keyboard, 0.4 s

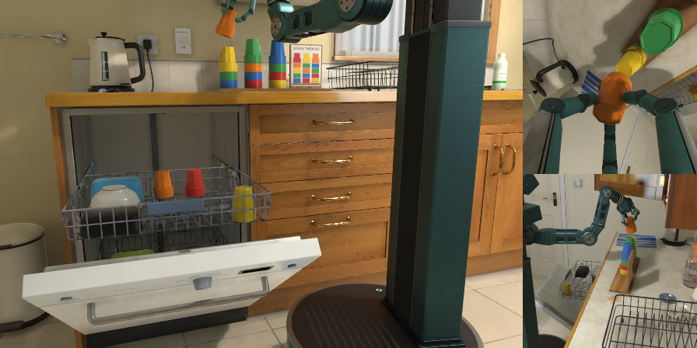R -106 -294 1477, -55 83 8, 30 28 -91, 45, tips 0 -30 152, 27 16 152, -27 15 152. Base. Camera 890, 0 19 98, 100 1 0

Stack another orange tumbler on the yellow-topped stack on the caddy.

> d1 f20 w13 k1 e1 l2 x15
